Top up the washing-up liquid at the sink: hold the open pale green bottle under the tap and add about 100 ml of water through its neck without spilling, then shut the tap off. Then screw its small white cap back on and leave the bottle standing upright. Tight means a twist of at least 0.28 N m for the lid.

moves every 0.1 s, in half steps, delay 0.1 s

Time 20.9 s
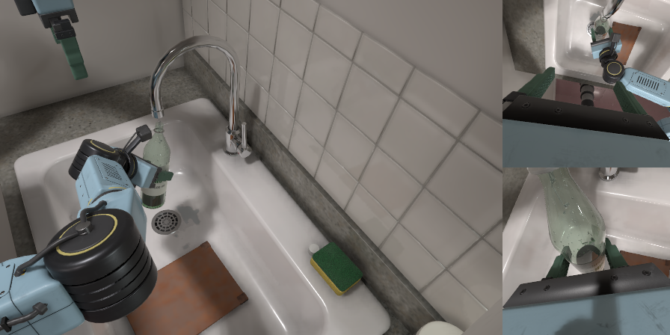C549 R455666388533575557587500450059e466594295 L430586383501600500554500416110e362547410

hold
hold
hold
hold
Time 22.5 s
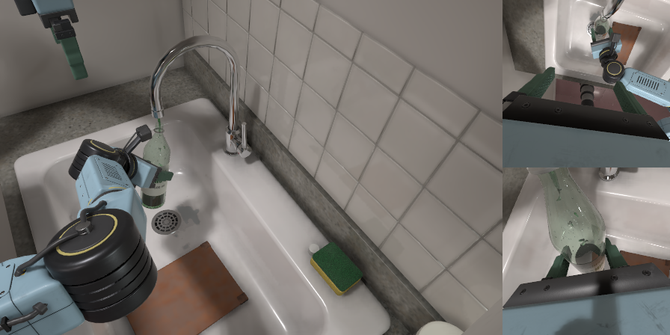C549 R455666388533575557587500450059e466594295 L430586383501600500554500416110e362547410

hold
hold
hold
hold
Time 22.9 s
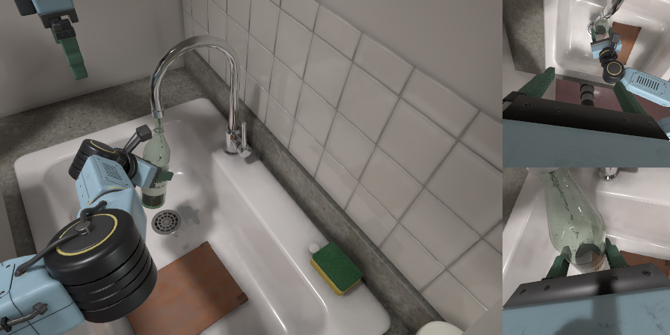C549 R455666388533575557587500450059e466594295 L430586383501600500554500416110e362547410

hold
hold
hold
hold
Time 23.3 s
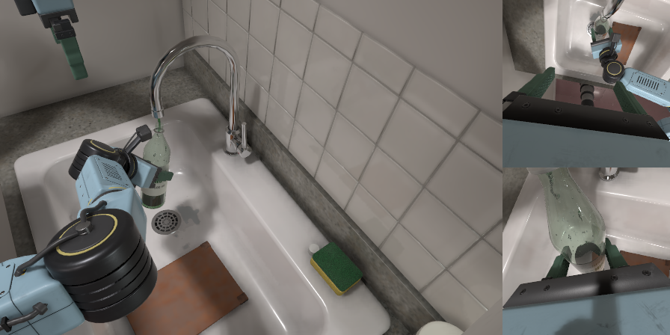C549 R455666388533575557587500450059e466594295 L430586383501600500554500416110e362547410

hold
hold
hold
hold
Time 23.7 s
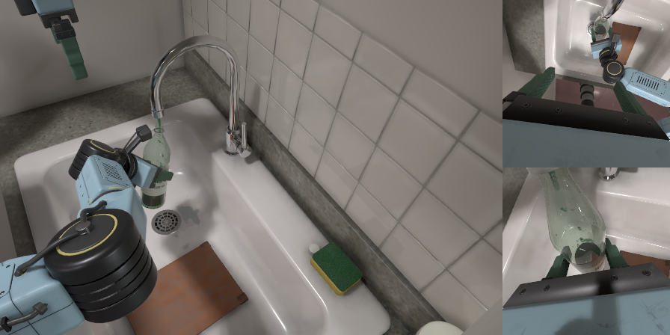C549 R455666388533575557587500450059e466594295 L430586383501600500554500416110e362547410

hold
hold
hold
hold
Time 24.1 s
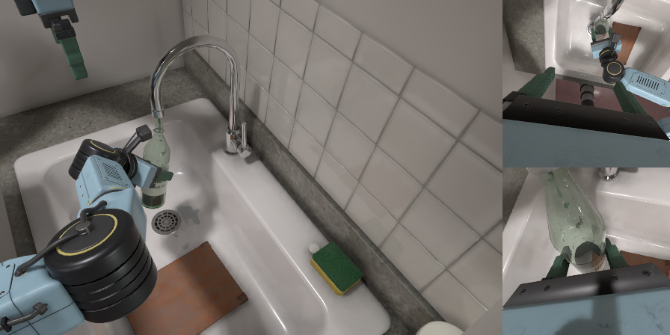C549 R455666388533575557587500450059e466594295 L430586383501600500554500416110e362547410

hold
hold
hold
hold
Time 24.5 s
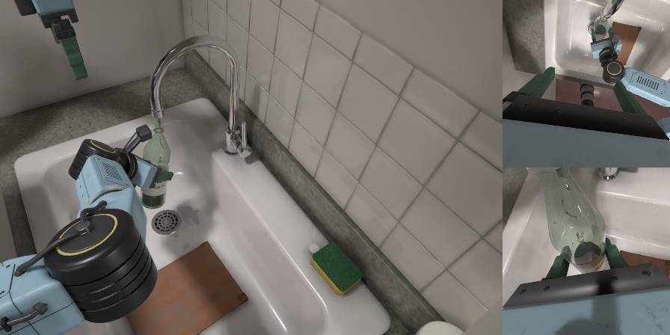C549 R455666388533575557587500450059e466594295 L430586383501600500554500416110e362547410

hold
hold
hold
hold
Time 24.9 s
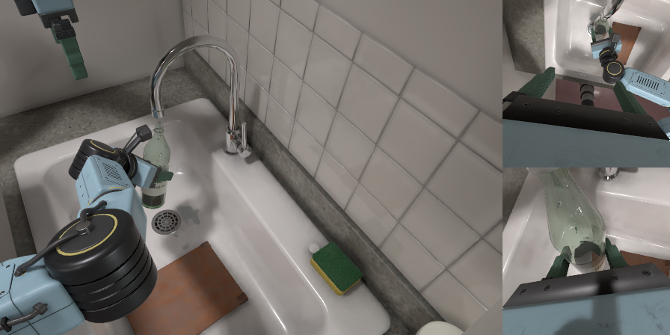C549 R455666388533575557587500450059e466594295 L430586383501600500554500416110e362547410

hold
R479500462
R463498424
R489492409505508496504
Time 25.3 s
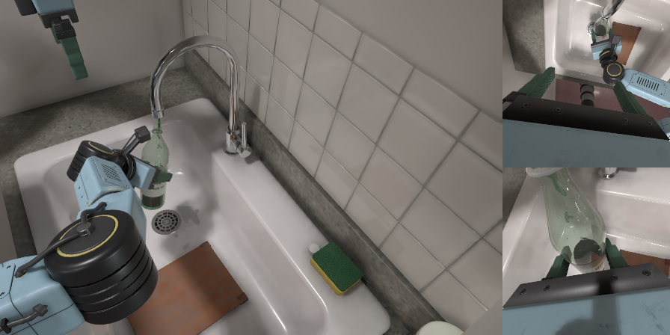C549 R453666385533575557587500450059e466594293 L430586383501600500554499416110e362547410

R529486411508516493500e522494432
R563482427511520492500e521494425
R584476447514520491500e517496430
R596472476512518490500
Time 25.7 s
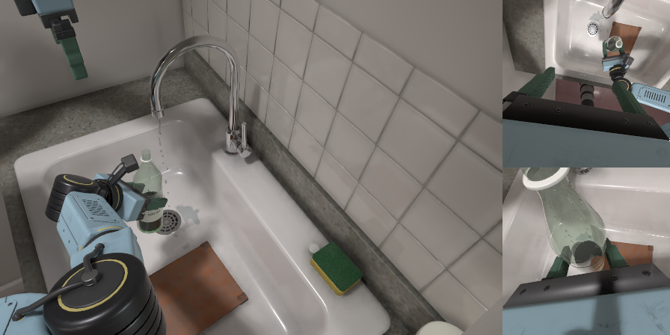C549 R458664367541571558581500442058e472593278 L430586383501600500554499416110e362548410

R600472499509516491500
R604472509506514492500
R605472510506514492500
R604472509508514493500
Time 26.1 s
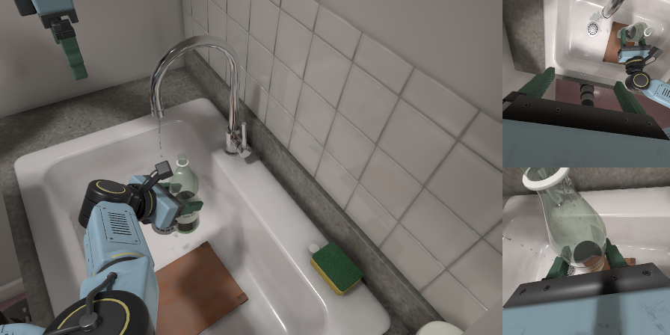C549 R480658365553563557574499432059e473592269 L430586383501600500554500416110e362547410

R601472510509514491500
R602474517508514493500
R601478524506512494500
R598486533506510494500e494504537
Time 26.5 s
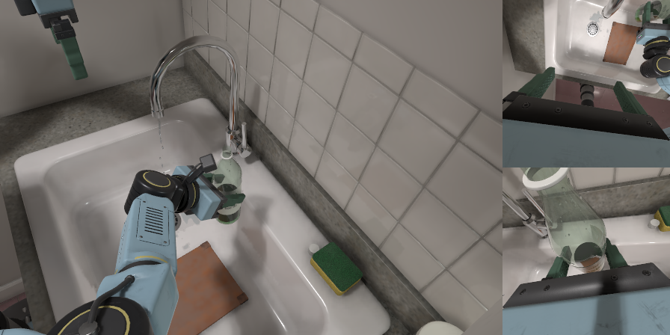C549 R503653368562557554566500425059e473592269 L430586383501600500554500416110e362547411

R590492543506508494500
R581498547
R571504544502504496500
R549512531
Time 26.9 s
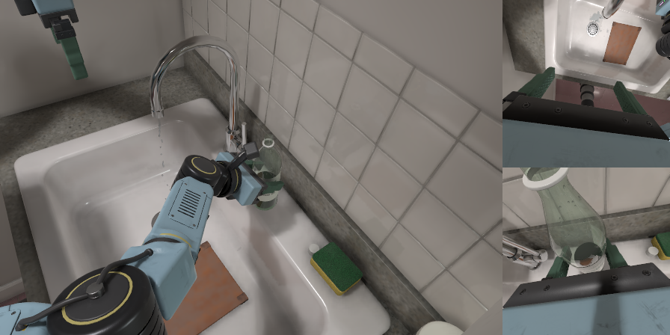C549 R523651376567553552561500421059e471595279 L430586383501600500554500416110e362548410

R526520520
R509514509
hold
hold
